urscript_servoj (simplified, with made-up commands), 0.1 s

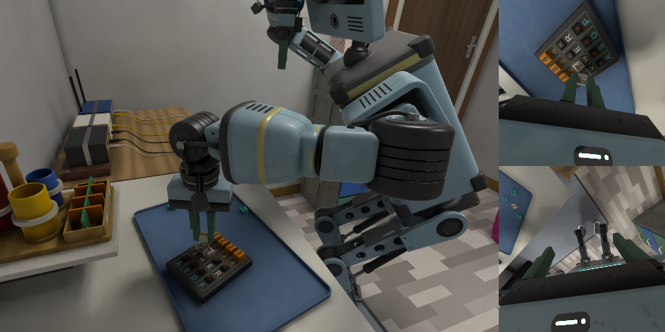R joints 154 2 -65 87 120 -115 98, 364 36 325, 0 0 -100, 0 -100 0, 110. L joints -6 108 39 98 102 -85 111, 481 497 65, -1 1 -100, 100 5 -1, 18. Torso joints 268. Base. Camera 341 932 467, 11 -87 -48, -99 -14 2
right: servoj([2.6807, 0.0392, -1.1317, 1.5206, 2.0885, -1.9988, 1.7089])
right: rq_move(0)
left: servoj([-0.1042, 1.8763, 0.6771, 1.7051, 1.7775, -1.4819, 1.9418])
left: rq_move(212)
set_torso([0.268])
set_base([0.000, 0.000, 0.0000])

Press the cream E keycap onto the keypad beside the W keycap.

right: servoj([2.6828, 0.0381, -1.1311, 1.5180, 2.0889, -2.0004, 1.7083])
left: servoj([-0.0645, 1.8049, 0.6784, 1.7261, 1.7410, -1.5361, 2.3636])
left: rq_move(233)
set_base([0.000, 0.000, 0.0001])
